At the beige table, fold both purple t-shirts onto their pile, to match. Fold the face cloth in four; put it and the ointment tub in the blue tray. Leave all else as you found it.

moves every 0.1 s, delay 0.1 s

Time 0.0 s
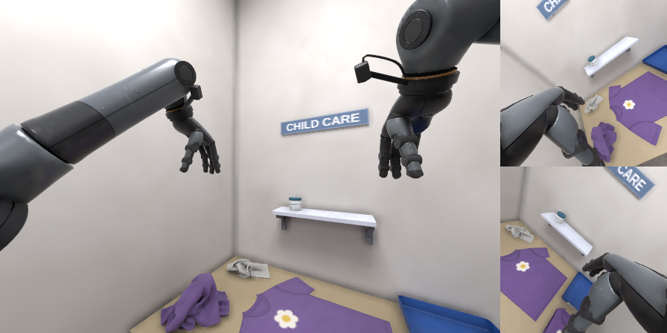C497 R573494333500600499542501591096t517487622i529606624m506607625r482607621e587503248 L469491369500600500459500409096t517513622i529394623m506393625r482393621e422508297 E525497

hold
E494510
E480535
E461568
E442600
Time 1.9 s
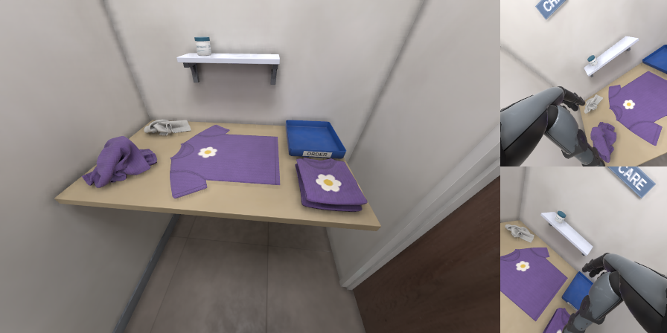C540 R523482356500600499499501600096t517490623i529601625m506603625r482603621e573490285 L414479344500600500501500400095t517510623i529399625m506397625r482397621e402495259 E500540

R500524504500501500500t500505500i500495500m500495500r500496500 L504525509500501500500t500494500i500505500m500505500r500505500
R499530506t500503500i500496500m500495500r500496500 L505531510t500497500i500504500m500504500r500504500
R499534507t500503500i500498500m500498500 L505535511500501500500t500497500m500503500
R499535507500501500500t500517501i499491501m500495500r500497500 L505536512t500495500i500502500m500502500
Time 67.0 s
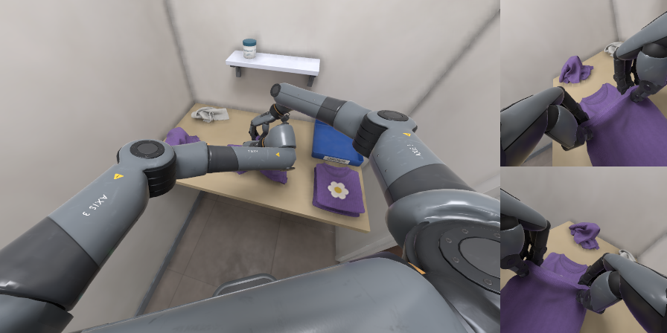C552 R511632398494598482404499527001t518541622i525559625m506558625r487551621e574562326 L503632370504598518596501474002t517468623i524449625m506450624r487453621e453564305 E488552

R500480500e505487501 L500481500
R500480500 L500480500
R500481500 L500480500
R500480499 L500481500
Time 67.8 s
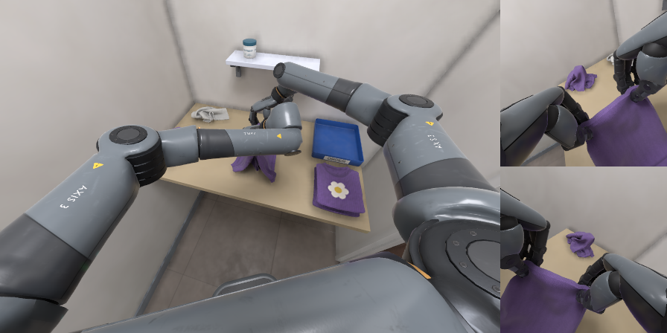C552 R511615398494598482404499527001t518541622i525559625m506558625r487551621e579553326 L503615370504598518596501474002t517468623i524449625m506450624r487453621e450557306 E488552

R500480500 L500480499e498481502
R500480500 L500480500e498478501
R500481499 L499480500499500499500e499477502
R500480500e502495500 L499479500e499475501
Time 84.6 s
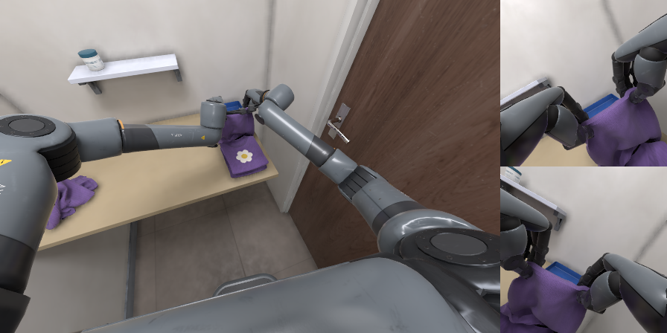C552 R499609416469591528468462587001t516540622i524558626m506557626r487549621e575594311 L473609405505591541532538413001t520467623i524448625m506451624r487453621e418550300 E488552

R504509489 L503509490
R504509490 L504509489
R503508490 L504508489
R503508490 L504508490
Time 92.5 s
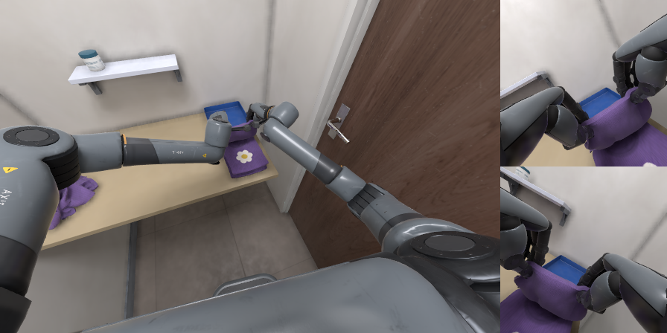C552 R503618406469591528467462587001t516540622i524558626m506557626r487549621e581601302 L476618396505591541532537413001t520467623i524448625m506451624r487453621e416554299 E488552

R503509492 L503508492
R503510491 L503509491
R503510491501500500500 L503510490501500501500
R503510490 L503510490
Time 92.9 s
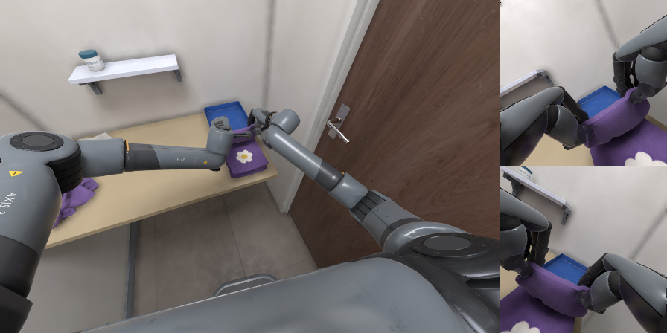C552 R504622402469590529468461586001t516540622i524558626m506557626r487549621e582604298 L477622392504591542532539414001t520467623i524448625m506451624r487453621e415557299 E488552

R503510490 L503510490501500500500
R504510490501500501500 L503511491e501504500
R504510490 L503510491
R503509491 L504509491501500500500
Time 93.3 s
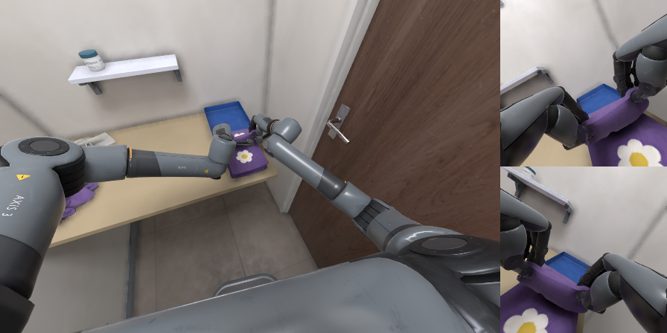C552 R506626399468590530468460586001t516540622i524558626m506557626r487549621e584606294 L479626389504590543532539414001t520467623i524448625m506451624r487453621e416558298 E488552

R503510491 L503510490
R503510490501500500500 L503510490501500501500
R503510490 L503510490
R504510490501500500500 L504510490
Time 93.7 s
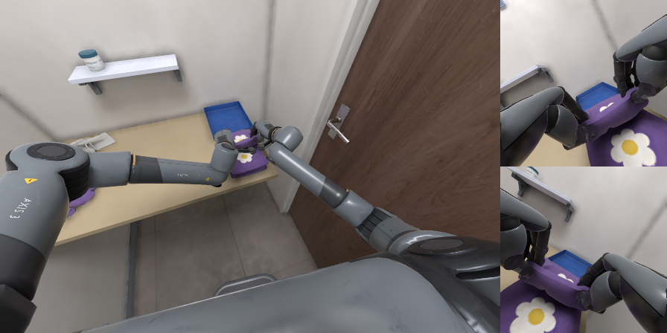C552 R507631394468590531468459585001t516540622i524558626m506557626r487549621e585609288 L480631384504590544532541415001t520467623i524448625m506451624r487453621e416562298 E488552

R504510490501500501500 L504510490501500500500
R504510490501500501500 L504510490e502505500
R503509490 L503510489501500500500e502504500
R503509490501500500500 L504509490502500501500
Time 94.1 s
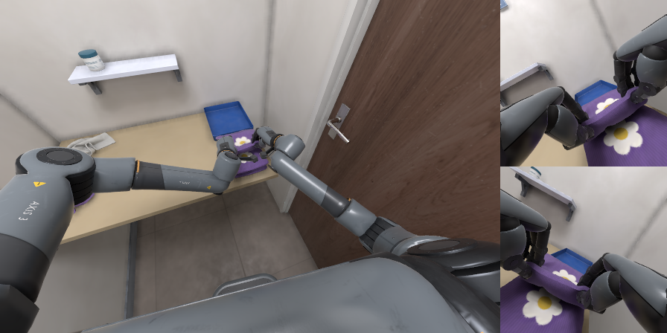C552 R509635390467589532468458585001t516540622i524558626m506557626r487549621e586611283 L482635380504589545532542415001t520467623i524448625m506451624r487453621e416564298 E488552

R504510489502500500500 L504509489
R504509489 L504508489
R504508489 L504508488501500500500
R504507489 L504507488
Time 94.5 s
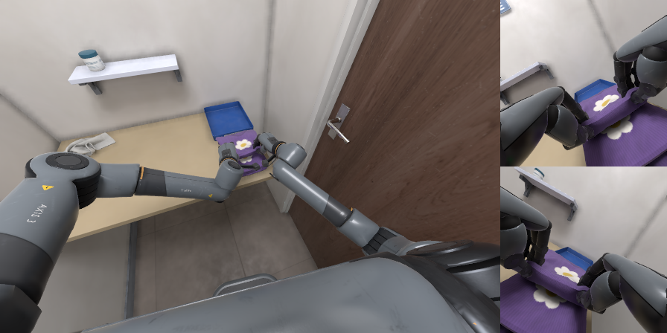C552 R511639385467588534468456584001t516540622i524558626m506557626r487549621e587613277 L484639375503588547532544416001t520467623i524448625m506451624r487453621e417568297 E488552

R504505489 L504506489
R504505490 L503505491
R503503493 L503504493e500500500
R502502495 L502503494e501499501
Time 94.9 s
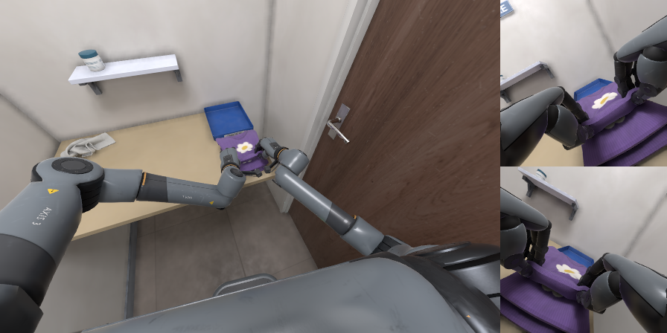C552 R512641382467588534468456584001t516540622i524558626m506557626r487549621e588614274 L485641372503588548532544416001t520467623i524448625m506451624r487453621e417569297 E488552

hold
hold
R500501500
hold
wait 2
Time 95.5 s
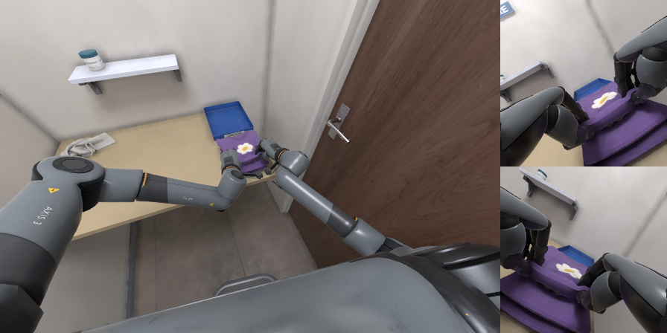C552 R513641381467588534468456584001t516540622i524558626m506557626r487549621e589614272 L485641371503588548532544416001t520467623i524448625m506451624r487453621e417569297 E488552

R501499497 L501501497
R501499495 L501501495499501500500
R501499494500501501500 L501500494
R501498494 L501500494
R501499496500500500500
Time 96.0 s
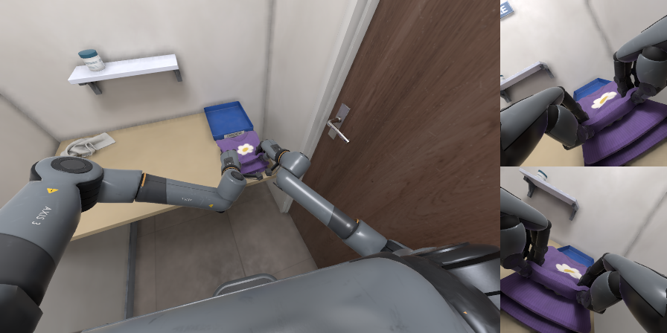C552 R513641379467588534469456584001t516540622i524558626m506557626r487549621e589614270 L486641369503588547531544416001t520467623i524448625m506451624r487453621e417569297 E488552

L500501498
hold
hold
R500499500 L500499500499500500500t503461481i498527486m500511494
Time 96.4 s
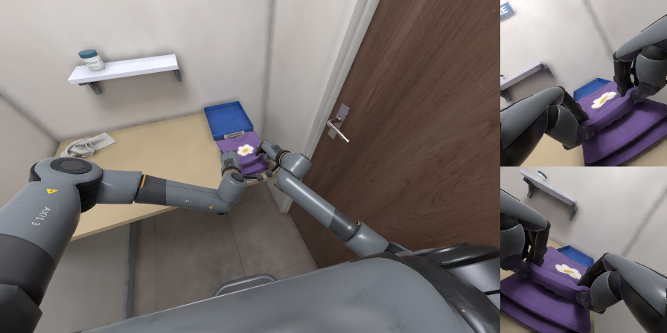C552 R513641378467588534469456584001t516540622i524558626m506557626r487549621e589614270 L486641368503588547531544416001t520467623i524448625m506451624r487453621e417569296 E488552

R500498499t502507497i500494497m500499498r499506501 L500499499t501472488i499516492m500502497r499493501
R500498499499500499500t501490500i501508499m500510499r499514501 L500499499499500500500t498496498i501494499m500487500r499483501
R501498499t500479501i502517499m500513499r498524500 L500499499499500500500t497514500i502481500m500476501r498475500
Rt500479501i502517499m500516499r498517499 L500498499499500500500t497519501i502479499m500480501r498482500
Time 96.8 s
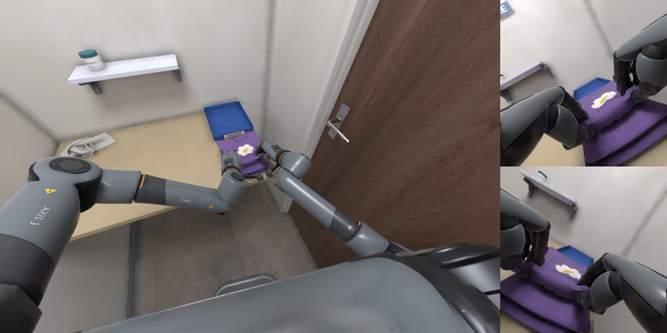C552 R513640378467589533468457585011t517535622i525562625m506563625r486559622e590614270 L486640367503589546531543415006t519465623i524442625m506443624r486441622e416569296 E488552

R501498499499500500500i501511500m500511500 L499497499499500500500t498519501i502482499m500485500r499491499
R501498499t500495500r499505500 L499497499499500499500t499507500i501493499m500494499r499494499
R501498499499500499500m500501500 L500498499t500501500i500499500m500498500
R500498499r500503500 L500498499499499500500t500498500
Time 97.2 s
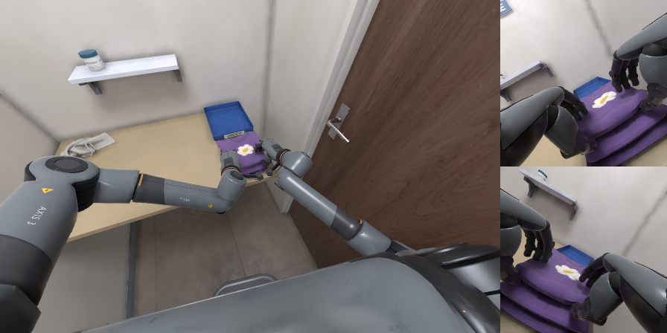C552 R514639377468589532468458585042t517517623i526576625m506576624r485574621e591613271 L486639367504589545532541415044t516484624i526423624m506424624r485426621e415568296 E488552

R500498499499500500500i500499500 L499498499
hold
R500499500
hold
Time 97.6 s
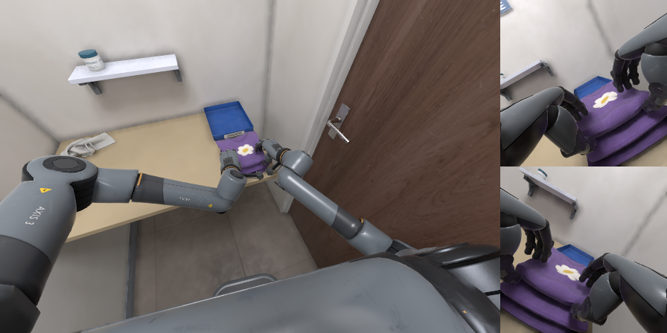C552 R514639377468590531468459586042t517517623i526576625m506576624r485576621e591613271 L486639367503590544532541415041t517482624i526424625m506424625r485424621e415568296 E488552

hold
hold
R501497499499500499500 L501496498499500499500
R502493497498500499500 L501492496497500499500
R504488495496500499500 L501488495496501499500e495488501
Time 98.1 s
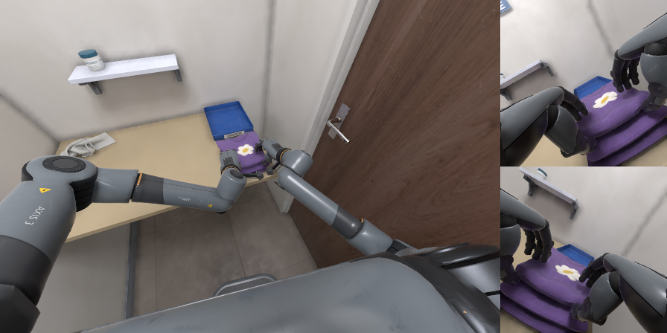C552 R514638377469590530468460586042t517517623i526576625m506576624r485576621e592612272 L486638366504590543533539414041t517482624i526424625m506424625r485424621e414567296 E488552

R505484495495499498500 L501484493495501498500e493486500
R504482496494499497500 L499481494494500498500e492486499
R502481497494500497500 L498481495494500498500e491486498
R500481498496500498500 L495481497495500499500e491484498
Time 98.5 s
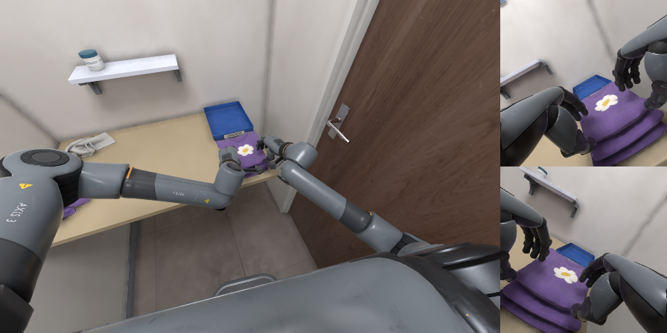C552 R516632375471593524466467588042t517517623i526576625m506576624r485576621e596609275 L486632364506593537533533411041t516482624i526424625m506424625r485424621e412562296 E488552

R499480499498500498500 L494481497496500500500
R498480499498500497500 L493482497496499501500
R498481500498501497500 L491483496496499501500
R497482500498501498500 L489483496497500501500
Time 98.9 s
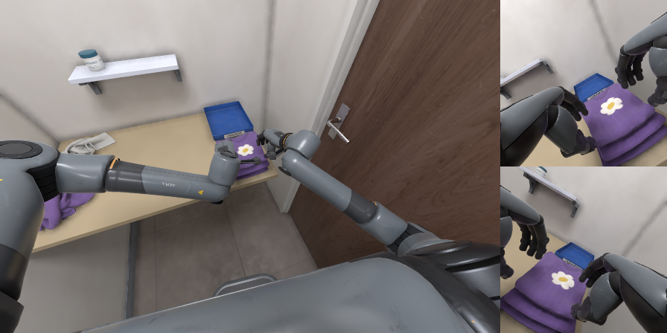C552 R516623374475595520466472590042t517517623i526576625m506576624r485576621e598605281 L483623362507595530534526410041t516482624i526424625m506424625r485424621e407555294 E488552

R496482499498500498500 L488483496497500501500
R496481498498500497500 L487483495496500500500
R496482498498500497500 L485484494496499500500e487484492
R495483498499500498500e498492514 L484485493496499501500e487483490
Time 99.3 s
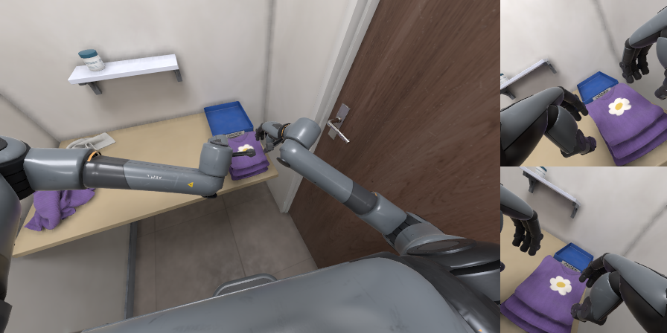C552 R514616374478596517465476591042t517517623i526576625m506576624r485576621e597603285 L479617360506596526534522408041t516482624i526424625m506424625r485424621e403551291 E488552

R494483498499501498500 L483485493496500501500e486486488
R493483498498501497500 L481485492496500501500e485485486
R491484497498500497500 L479487491497499501500
R491484497498500497500 L478487492497499501500
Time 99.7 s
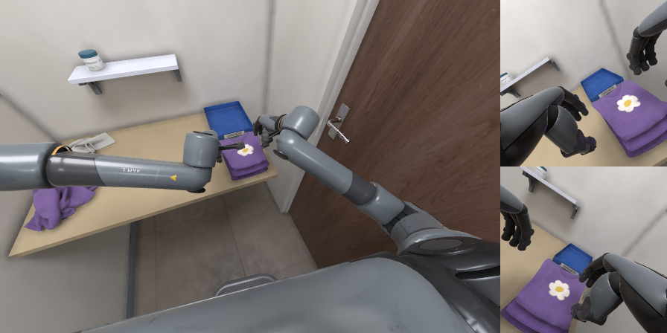C552 R512608373482597515465480592042t517517623i526576625m506576624r485576621e595600293 L470610356505598520534517408041t516482624i526424625m506424625r485424621e395543284 E488552

R491484498498500498500 L477488492496500500500
R490484498498500498500 L476488491496500500500
R490485497498500497500 L475489490496500501500
R490487497 L476491491496500501500e487487479
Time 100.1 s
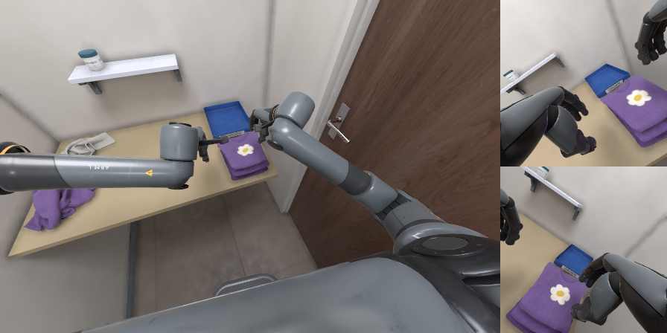C552 R508602372485598513465483592042t517517623i526576625m506576624r485576621e592598298 L461605352505599515535513407041t516482624i526424625m506424625r485424621e390539278 E488552

R490489497499501498500 L478493492e489489480
R493493498 L483495494498499501500
R495495499499500499500 L488497495
L494498498499500500500
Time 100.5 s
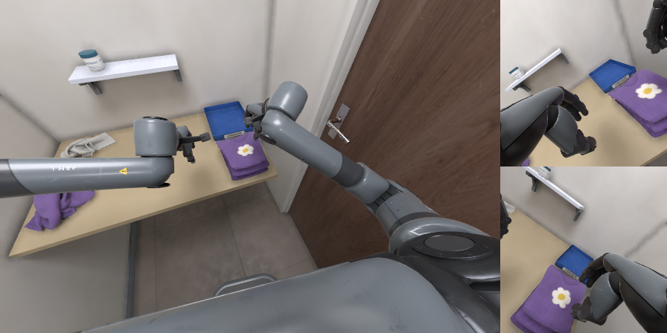C552 R504597371489599511465486593042t517517623i526576625m506576624r485576621e588596303 L452602348504599511535509407041t516482624i526424625m506424625r485424621e385535269 E488552

hold
R500500500 L500500500
hold
B501500501
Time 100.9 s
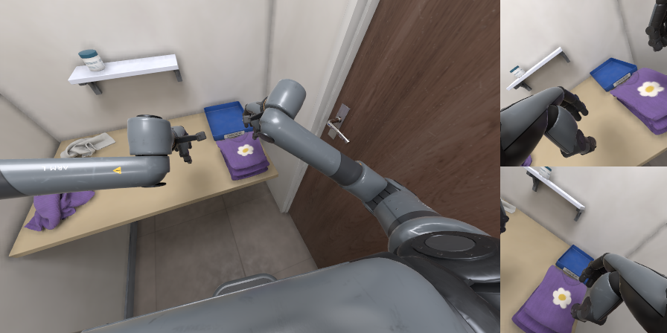C552 R504597371489599510465486593042t517517623i526576625m506576624r485576621e587595304 L451602348504599510535508407041t516482624i526424625m506424625r485424621e385535268 E488552

B505500508
B512500522
R499500501 B521501539
R497501502 L497502502 B530502554
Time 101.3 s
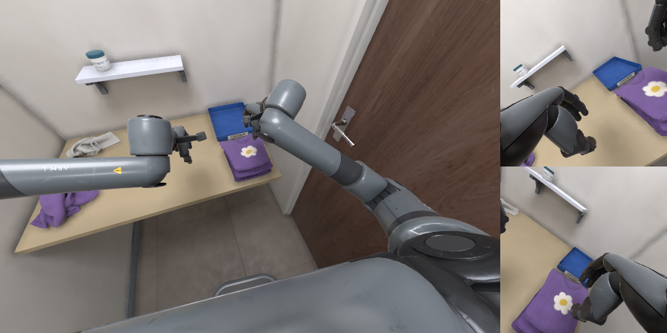C551 R503597371488599511465486593042t517517623i526576625m506576624r485576621e586596305 L450601348504599511535509407041t516482624i526424625m506424625r485424621e384535269 E488552

B536502563
R497501502 B540503569
L499500500 B542503573
R499500499 L499499499 B542503572
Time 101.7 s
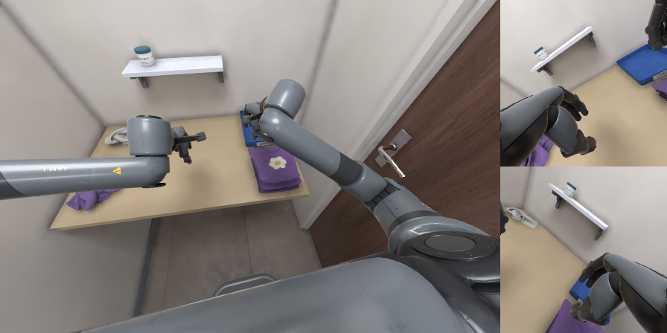C552 R503597370489599510465486593042t517517623i526576625m506576624r485576621e587595303 L450602348504599510535508407041t516482624i526424625m506424625r485424621e384535267 E488552

B540503567
B535502559
B528502548
R502498498 B521501534
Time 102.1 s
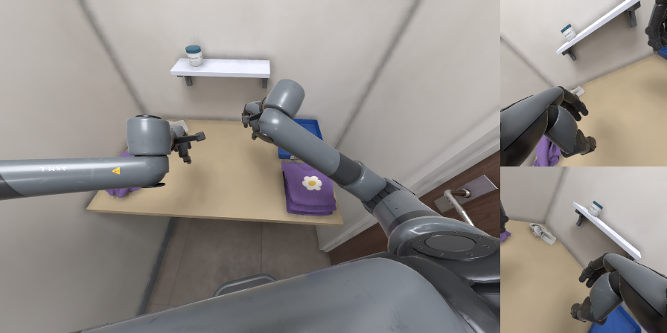C552 R503597370489599510465487593042t517517623i526576625m506576624r485576621e588595303 L450602347504599510535508407041t516482624i526424625m506424625r485424621e385535266 E488552

L503498498 B512501519
hold
R503499498
hold
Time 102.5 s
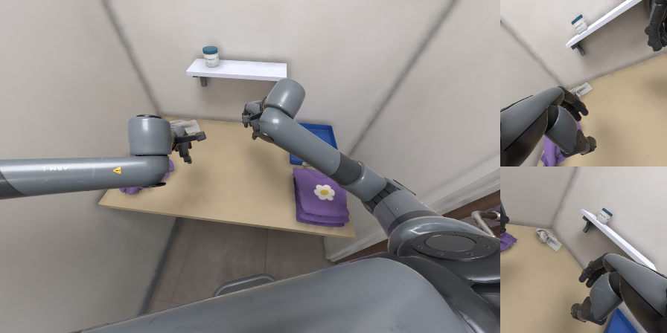C552 R504597370489599510465486593042t517517623i526576625m506576624r485576621e587595304 L451602348504599510535508407041t516482624i526424625m506424625r485424621e384535268 E488552

hold
L499501501
hold
hold
